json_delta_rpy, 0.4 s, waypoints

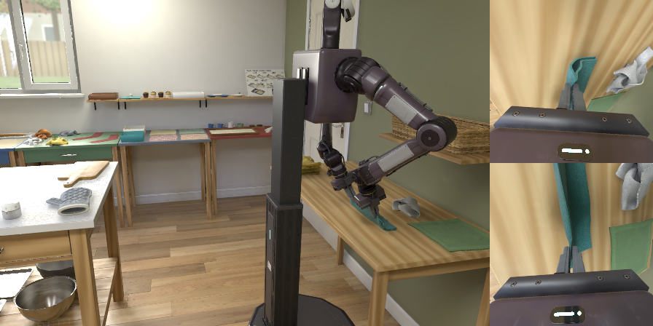R 243 -130 69, 43 12 -89, 90 -7 43, 4. L 246 56 68, 43 -28 -86, 90 11 41, 4. Base. Camera -589 -1359 676, 21 94 -27, 98 -22 0

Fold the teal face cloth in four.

{"right": {"position": {"x": -16.3, "y": 0.5, "z": -34.3}, "rotation": {"roll": 0.0, "pitch": -4.0, "yaw": -0.8}, "grip": 0.00}, "left": {"position": {"x": -17.1, "y": 0.4, "z": -33.1}, "rotation": {"roll": 0.1, "pitch": -3.6, "yaw": 1.3}, "grip": 0.00}, "base": {"forward": 0.0, "left": 0.1, "turn_left": 0.0}}
